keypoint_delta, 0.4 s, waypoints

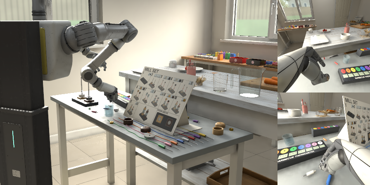R -158 479 1955, 12 87 47, 97 1 -25, 1, tips 16 38 134, 17 63 136, 7 47 73, -11 45 64. L -256 337 2274, 31 87 -40, -79 0 -61, 16, tips 15 -28 134, 16 -74 136, 6 -47 80, -11 -43 71. Base. Camera 529, 0 22 98, 100 0 0

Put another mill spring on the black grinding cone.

R398384553502500499493500502t501507498i501494498m500500500r500500500 L499500500504500503497500498t500500500i500500500m500500500r500500500 B500500500
